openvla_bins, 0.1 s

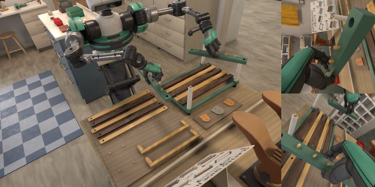R 64 -64 974, 11 76 64, 91 -34 25, 25, tips 15 26 124, 24 65 126, 6 66 125, -10 43 56, -22 42 51. L 427 -222 1056, 67 71 22, 43 -60 67, 24, tips 16 -28 124, 24 -67 125, 7 -66 125, -10 -44 56, -22 -42 50. Base. Camera 839, -11 -76 -65

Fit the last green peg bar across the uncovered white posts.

128 128 128 128 128 128 27 128 128 128 128 128 128 128 128 128 128 128 128 128 128 128 128 131 130 130 142 140 25 128 128 128 128 128 128 128 128 128 128 128 128 128 128 128 128 128 128
